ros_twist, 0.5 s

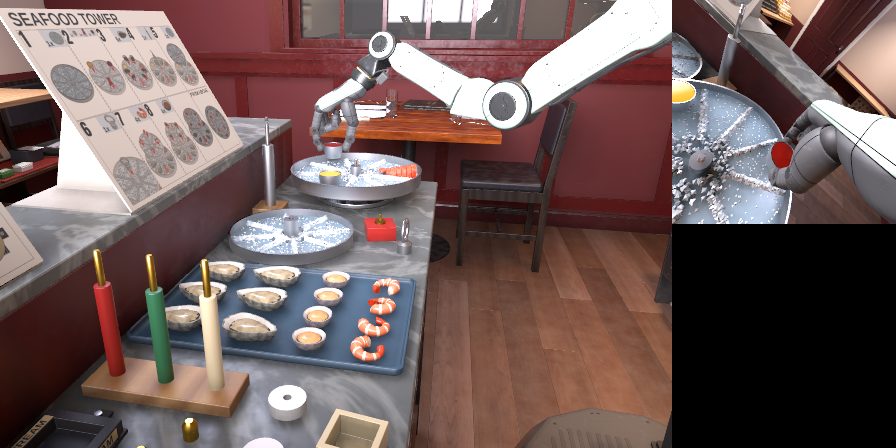R 769 -254 105, 2 0 -100, 98 21 1, 27, tips 19 25 149, 19 88 150, 8 54 76, -13 51 67. Base. Camera 447 1031 404, 22 -91 -36, -97 -24 0

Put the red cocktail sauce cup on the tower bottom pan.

twist: {linear: {x: 0.001, y: 0.002, z: -0.035}, angular: {x: 0.02, y: -0.01, z: 0.00}}
gripper: {position: 0.012}
thumb: {thumb_x: -0.003, thumb_y: 0.000, thumb_z: 0.000}
index: {index_x: 0.000, index_y: 0.000, index_z: 0.000}
middle: {middle_x: 0.000, middle_y: 0.000, middle_z: 0.000}
ring: {ring_x: 0.000, ring_y: 0.000, ring_z: 0.000}
cmd_vel: {linear: {x: 0.000, y: 0.000}, angular: {z: 0.000}}
